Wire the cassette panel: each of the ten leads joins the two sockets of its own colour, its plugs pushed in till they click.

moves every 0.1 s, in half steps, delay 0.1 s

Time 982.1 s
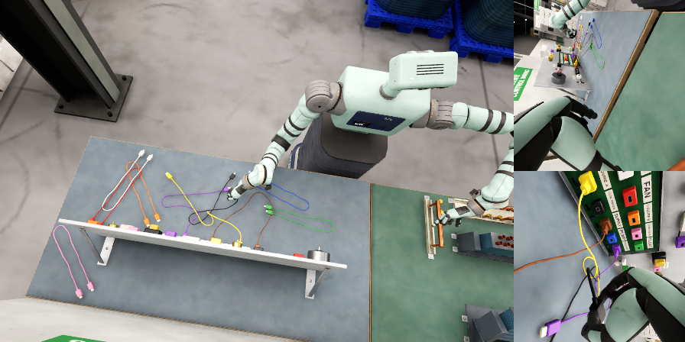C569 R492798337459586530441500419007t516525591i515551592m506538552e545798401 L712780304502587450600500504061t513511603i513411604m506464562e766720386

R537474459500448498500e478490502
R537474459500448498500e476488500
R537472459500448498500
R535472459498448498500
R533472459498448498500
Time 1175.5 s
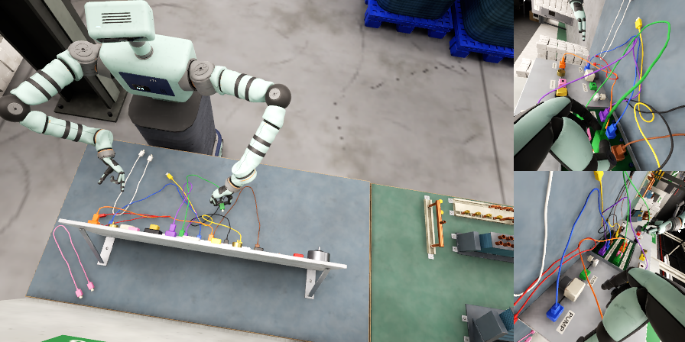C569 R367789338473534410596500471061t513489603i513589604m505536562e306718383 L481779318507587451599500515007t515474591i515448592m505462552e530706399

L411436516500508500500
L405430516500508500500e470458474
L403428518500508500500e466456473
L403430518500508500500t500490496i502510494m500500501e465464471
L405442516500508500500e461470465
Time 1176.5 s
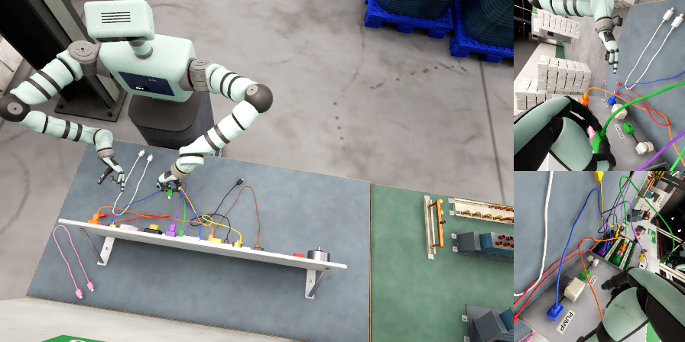C569 R366789338473534410596500471061t513489603i513589604m505536562e306718383 L434758323500587450600500500007t514474591i516448591m505462553e511689383

L444602501498508502500t502483491i502516489e456566431
R502498502 L444604501500508502500t503481490i502517488e470598434
R512502497e502502496 L447600492500508500500t504480488i501519486e469606440
R523508490e521512486 L448596484498508500500t504479487i502520485e457600447
R540518478e542522472 L447592470498506502500t504478487
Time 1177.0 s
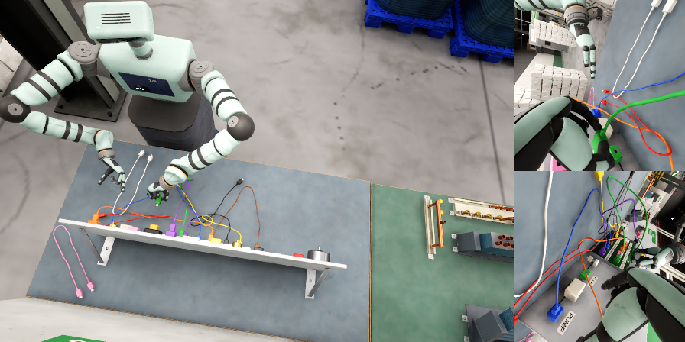C569 R367790337473534410596500471061t513489603i513589604m505536562e307719383 L418785322497587451600499492007t513474591i515448591m505462553e498706365

R558528469e557532465 L450586458500506502500
R567532462 L462568451
R569534458 L469548448498504500500
R557530457 L482524453
R541526458e553522483 L491506461
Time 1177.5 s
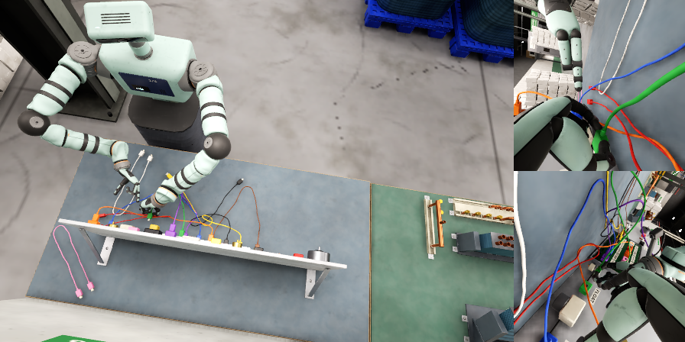C569 R383798328473534410596500471061t513489603i513589604m505536562e322728375 L405807310493587451599500487006t514474591i516448591m505462553e477718355

R529520459e543512488 L496498472
R517514462e530510493 L499496484t503480488i503518487
R510508473 L501498494t503484491i502515490m500500499
R505504486 Lt502488494i501511493
R503500494 Lt502490495i501510494
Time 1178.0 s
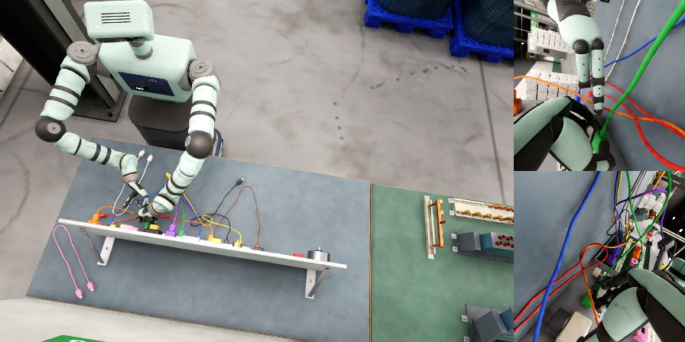C569 R391804317473534410596500471061t513489603i513589604m505536562e332733372 L404808303493587451599500486007t514474591i516448591m505462552e466716355

hold
Lm500500501
hold
hold
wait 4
L502496498500502498500
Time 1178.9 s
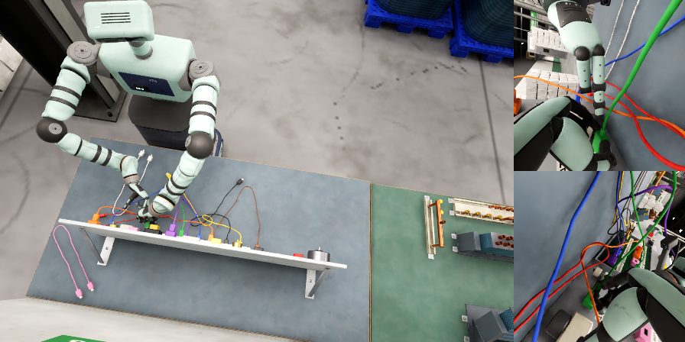C569 R391805316473534410596500471061t513489603i513589604m505536562e332733372 L404808303493587451599500486007t515474591i515448591m505462553e466716355

L501494492
L499494492500502498500
R500498504 L499496494e478502500
L497494494500500498500e488506499
L499496494e490508499
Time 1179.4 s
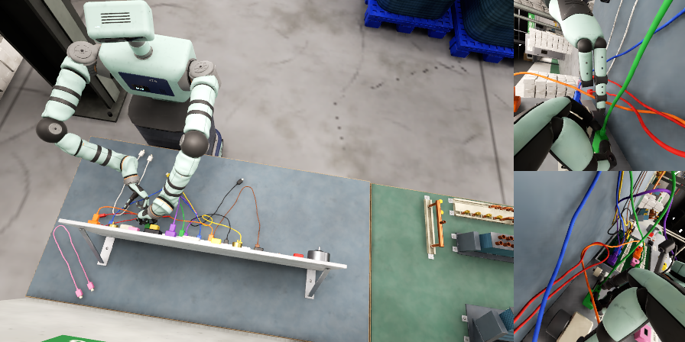C569 R391805316473534410596500471061t513489603i513589604m505536562e332733372 L404808301494587451599499485007t515474591i515448591m505462553e461714355

L499498494e488508499
L499496494e490508499
L500496496500500500500e494506501
R500496500 Lt500487494i502511493
Lt500485492i503513492
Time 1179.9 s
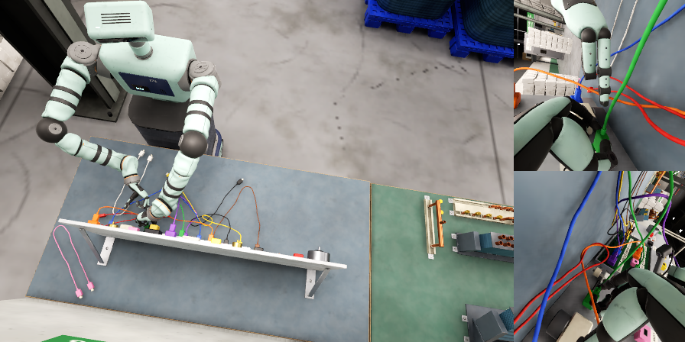C569 R391805316473534410596500471061t513489603i513589604m505536562e332733372 L403808299494587451599498485007t516475591i515448591m505462553e460715355

Lt500483491i503515491
Lt501481489i504517489
Lt501479488i504518488
Lt501478487i504519487
hold
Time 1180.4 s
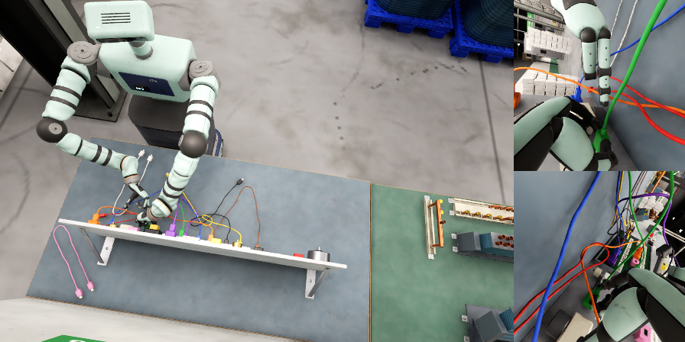C569 R391805316473534410596500471061t513489603i513589604m505536562e332733372 L403808299494587451599498485007t516474591i515448591m505462553e460715355

hold
hold
hold
hold
hold
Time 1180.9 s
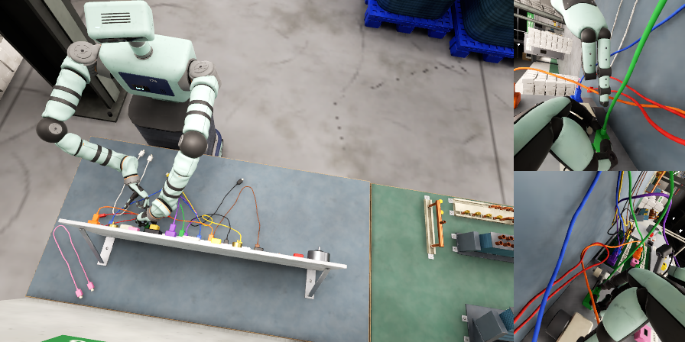C569 R391805316473534410596500471061t513489603i513589604m505536562e332733372 L403808299494587451599498485007t516474591i515448591m505462553e460715355

hold
hold
R499498490
R500500478
R501502470
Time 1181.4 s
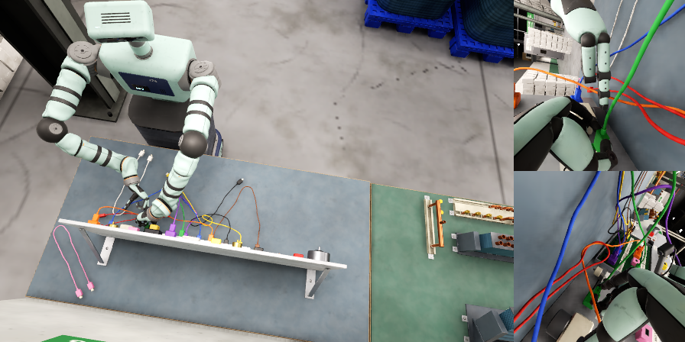C569 R391805314473534410596500471061t513489603i513589604m505536562e332733372 L403808299494587451599498485007t516474591i515448591m505462553e460715355

R501502470 L500498502
R502500478e516500497 L500500502494500501500
R501500486 L500500502488502499500
R501498488 L500498500490502499500
R499498488 Lt500478486
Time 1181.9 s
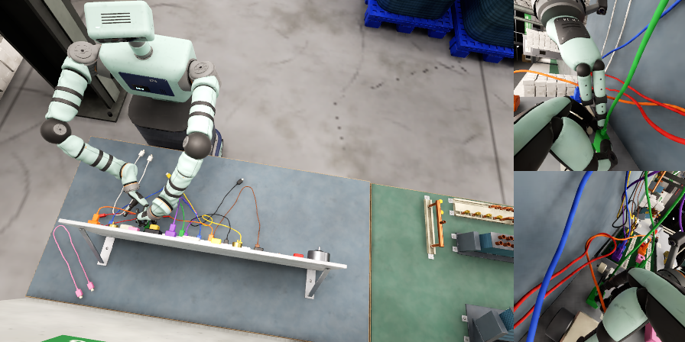C569 R391806308473534410596500472061t513489603i513588604m505536562e335733371 L403808299494584446599496484007t516475591i515448591m505462553e464717354

R495496486 L498498498
R493496487 L498498496
R492498483
R490498479 L497498494
R490498477i499500500
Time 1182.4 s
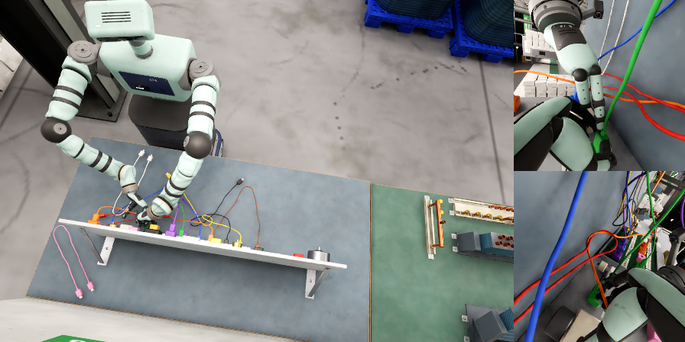C569 R391806306475535410596500473062t513489603i514591603m505536562e335733371 L404808298494584446599496484007t515474591i515448591m505462553e463718354

R490498477 L498498496
Ri498497501
R493498485i498496501
Ri498495501
Ri498494502
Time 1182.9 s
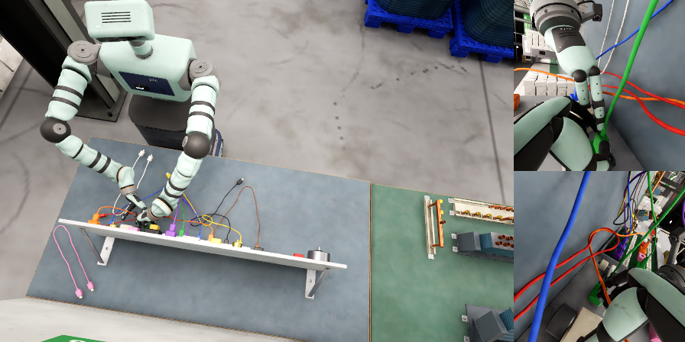C569 R390806305476534409597500475063t513489603i514593602m505536562e335734371 L403808297495584446599496484007t514474591i515448591m505462553e463718354

R495496488i497493502 Lt501482490i503515491
R499492508e506496499 L500498502t500494497i501506497
R503488532i497492502e500492500 L502498504t500501500i500499500
R501482554e486488501 Lt500502500
R495470563500506500500t500508501i501494501e476482504 Lt500503500i500498500
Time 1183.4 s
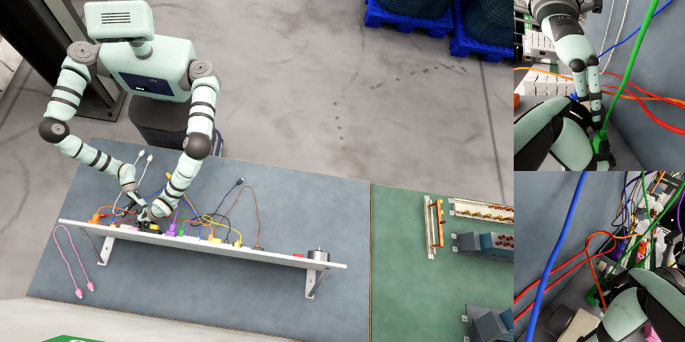C569 R390805309474534410596500472059t513489603i511586604m505536562e334732371 L404808297494584446599496484008t514475591i515447591m505462553e463718354

R489452557504510500500t500511498i501490494e470468507 L503494512t500503500i500498500
R484440548506512497500t500514493i502486487e470458507 L504494518t499505500i499495500m500501501
R488458527t500514487i501489487 L503496514t500503500m500501505e494494501
Rt500511489i501491492 Lm500502506e474490500
R498496502500502500500t501511493i501492498 Li500499500m500501506e464488501
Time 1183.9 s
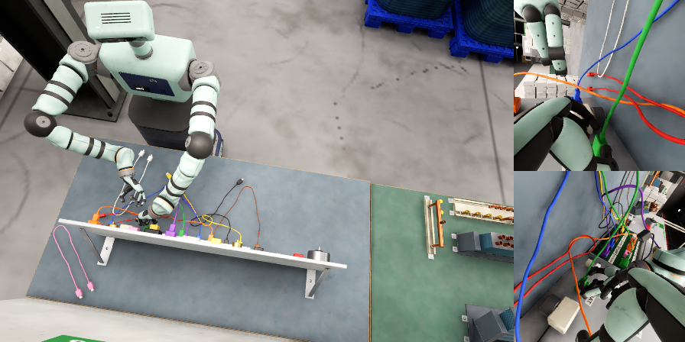C569 R387794320469537413594500466031t513509593i513567592m505536562e327724373 L404807299494584446599496484015t513480591i514442591m505463557e464716355

R498496502t500507497i500496499 L500498504t501501499i500499500m500500505e458484504
R488464503504508498500t500504499i500497500 L504490518t499507500i499493500e486482503
R472420502510520495500i501497499 L507476536t499512501i499488501m500500502e542490500
R464392501514528495500t500498500i500499500 L518462549502498500500t499515507i499484508e597500504
R462386497515530493500t500501500i500499500 L531450556t499515511i499483513m500500501e630520513
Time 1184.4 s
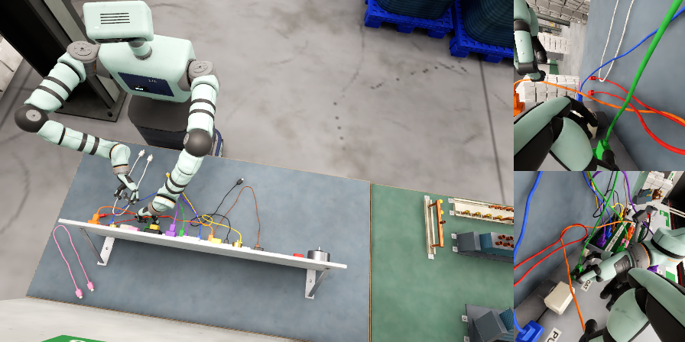C569 R382784320461543418590500456021t513515590i514561591m505536562e325717374 L405804304495584446599496484027t513488592i513433592m505463562e465712355

R453404494515532491500t500508498i501491497m500500498 L545440558500496502500t500516511i500486511
R441428489513532489500t500502500i500500501m500501500 L558432563500496502500t502515506i500490505
R424466484513532489500i499502501m500500501 L564432563502494502500t500509502i500493500
R410504480513532489500t500498501m500500501e467496519 L566436563504494500500t499505499i500496499
R402530476511530489500i500502500e471510513 L573448554504494500500
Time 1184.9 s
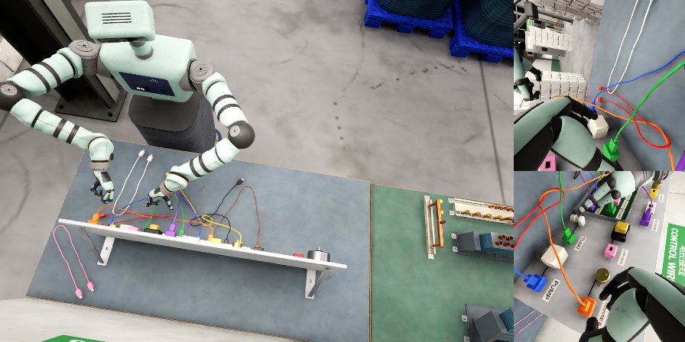C569 R366767317444557440573500432018t513518590i514560592m505537562e316699382 L420787319496584446599497489059t513509604i512412604m505463562e499713364

R397542475511530487500 L584460545502492502500t500501500
R397546475511532487500 L595474534502492502500
R398548477509532487500 L607490525504494502500
R398548477507530485500 L610496521504494502500e556488573
R398548477507530485500e478532506 L610498519502492500500e563516581
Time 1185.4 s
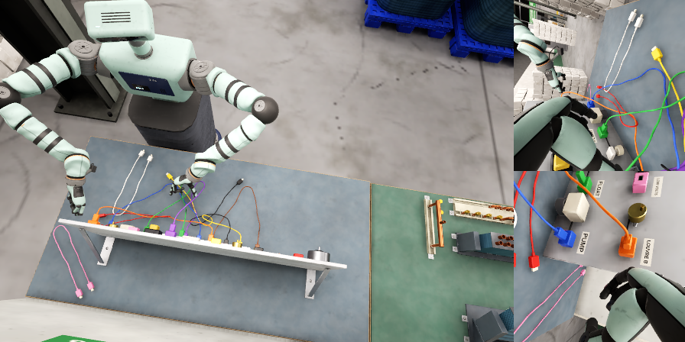C569 R337780310438570464550500413019t513517591i514561592m505537563e307705386 L446780329498585448600499495061t513510603i512411604m505463562e519703383

R397548475507530485500e486532501 L612500519502492500500e559522585
R401550474505530484500e492534499 L614498516502492500500
R418560477505530484500 L606498515502494500500
R440572479503530484500 L596498514502494500500
R462580481503528486500 L573500512502494502500
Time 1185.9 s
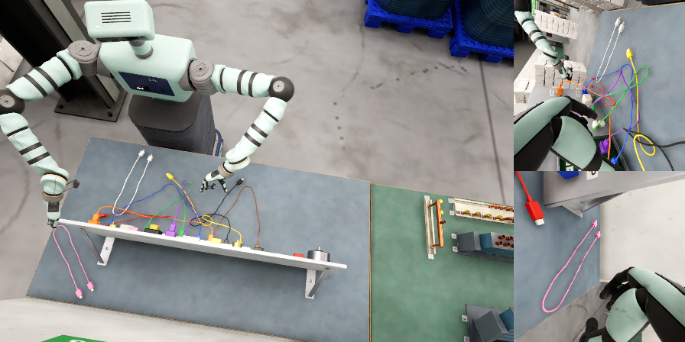C569 R312797303443581487523500403019t513517591i514561592m505537563e303715386 L476780334501586449600500501061t513510603i512411604m505463562e533706406

R483578485501524486500 L547498508
R495558492499520488500 L524498504
R500534498499512492500 L508498503
R502514502500506496500
hold
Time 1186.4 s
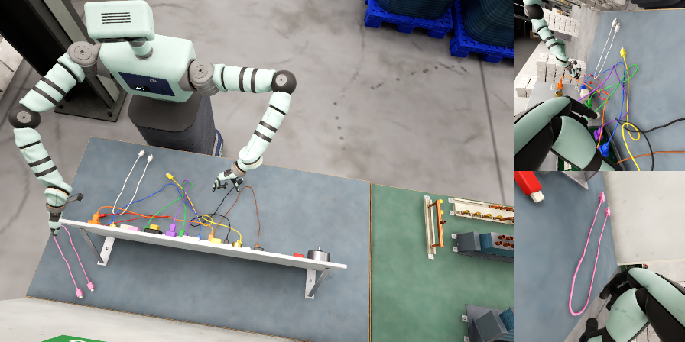C569 R308813301450587498504500400019t513517591i514561592m505537563e308729381 L485780335501586450600501503061t513510603i512411604m505463562e535706414

hold
hold
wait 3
L496496500
hold
R498498502
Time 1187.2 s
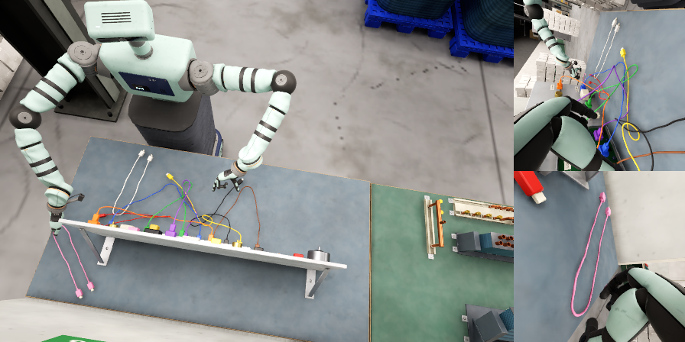C569 R308813301450587498504500400019t513517591i514561592m505537563e308730381 L485780335501587450600500503061t513510603i512411604m505463562e535706414

hold
hold
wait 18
R500510500500490500500t501503500i500497500
R500524498500480500500t501505500i500495500
R498532498500478500500
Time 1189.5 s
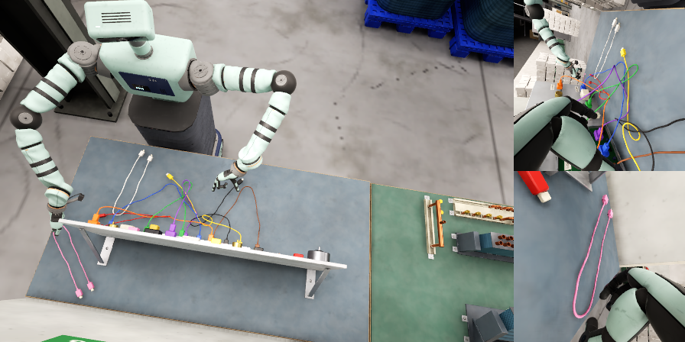C569 R308815300450587495509500400017t514519591i514560592m505537563e308731381 L485780335501586450600500503061t513510603i512411604m505463562e535706414

R498534500500480500500i501495500e506524499
R500528502500486500500t500502500i500495500e508522497
R500518502i500495500e508518497
R500508502t500502500i500495500
Rt501503500i501495500
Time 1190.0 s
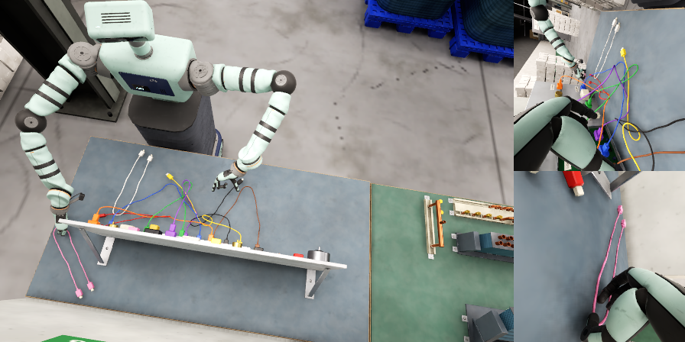C569 R308823299451586489522500402009t514523591i515553592m505536562e309736381 L485780335501586450600500503061t513510603i512411604m505463562e535707414

Rt501504500i501495500
Ri500495500
Rt500503500i500495500
Rt500503500i500496500
Rt500504500i501496500
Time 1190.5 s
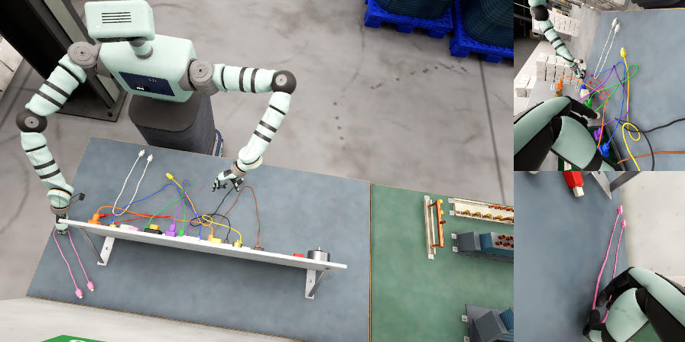C569 R309823299451586489522500402000t514528591i516545591m505536562e309737381 L485780335501586450600500503061t513510603i512411604m505463562e535707414

Rt500504500i500496500
Rt500504500i500496500
Rt500505499i500496499
Rt501505500i501496499
Rt501505499
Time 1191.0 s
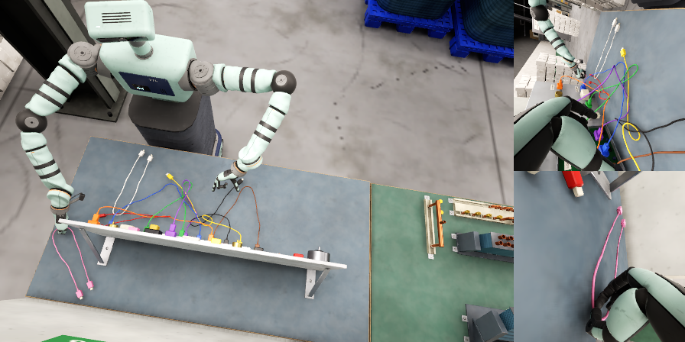C569 R309823299451586489522500402000t514531591i516542591m505536562e309737381 L485780335501586450600500503061t513510603i512411604m505463562e535707414

Rt501502499i500499499
Rt501505497i500495497m500500499
Rt501508495i501493495m500500497
Ri502492495 L498496502
R499500510m500500497
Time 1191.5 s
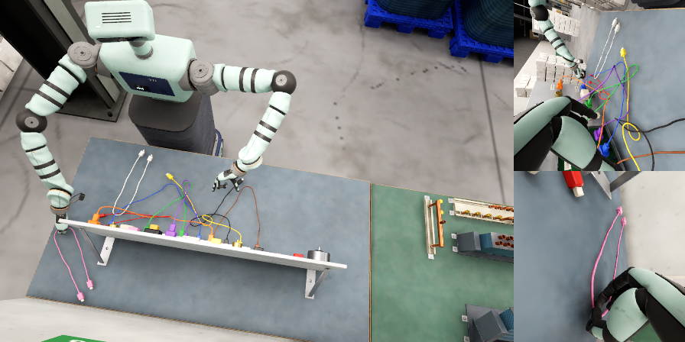C569 R309823299451586489522500402000t514532591i516542591m505537561e309737381 L485780335501586450600500503061t513510603i512411604m505463562e535707413

R502500518500496500500t502508496m500500497
R507500534500492500500
R512500551500488500500m500500497
R515500561500482498500
R518500567500480498500m500500497
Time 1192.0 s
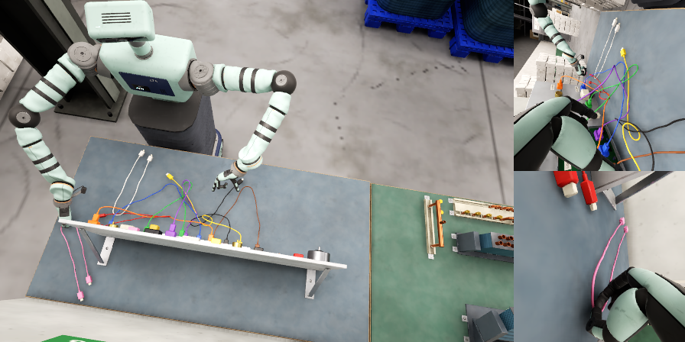C569 R311823309452586484531500405000t514532591i516542591m505537556e301734387 L485780335501586450600500503061t513510603i512411604m505463562e535707414

R518500569500482500500e461490533
R518500571500480500500m500500498e465490533
R518500571500480500500m500501498
R518500569502480498500
R518500569502480498500
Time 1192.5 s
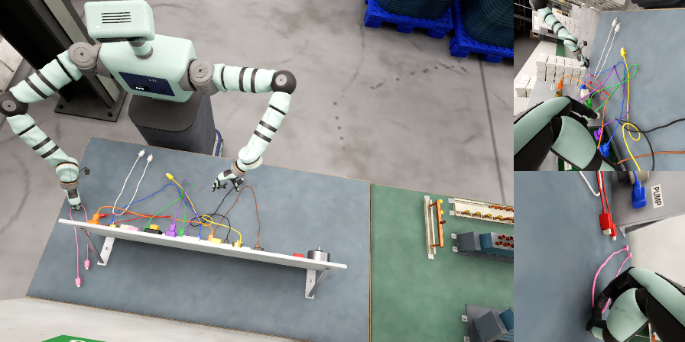C569 R316823325455586476547500412000t514532591i516542591m506537553e292732395 L485780335501586450600500503061t513510603i512411604m505463562e535707414

R518500569500480500500
R518500569500482500500
R518500569500482500500e479496532
R518500569502480500500e481496532
R522500568502480500500e482496530
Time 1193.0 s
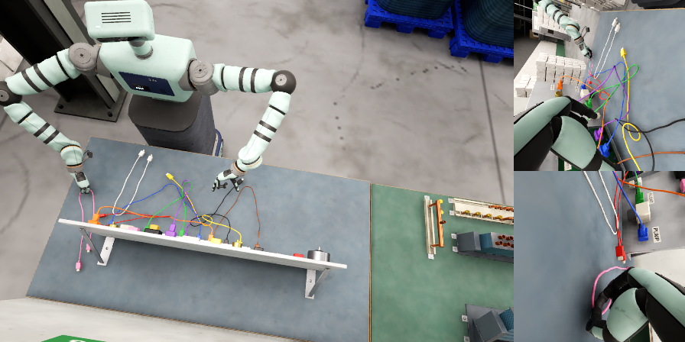C569 R322823345461586468564500423000t514532591i516542591m506538553e282731408 L485780335501586450600500503061t513510603i512411604m505463562e535707413

R524500566500480500500
R526500566500480498500
R528500566500480498500
R528500564500480500500
R528500564502480500500
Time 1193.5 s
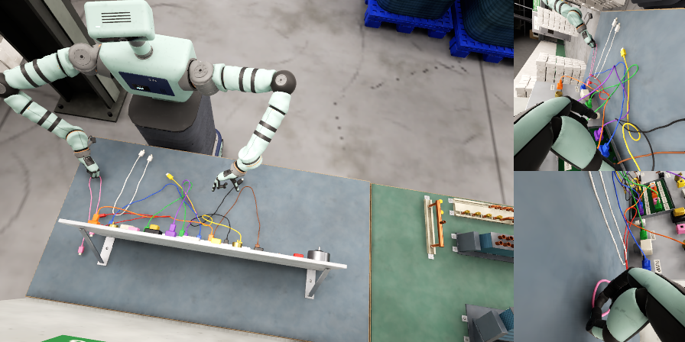C569 R328823361467586461576500435000t514532591i516542591m506538553e279731415 L485780335501586450600500503061t513510603i512411604m505463562e535707413

R528500564502480500500e493500517
R528500564500480500500e495502514
R528500564500480500500e495506516
R528502564500480500500e494508519
R528502564500482498500e493508517
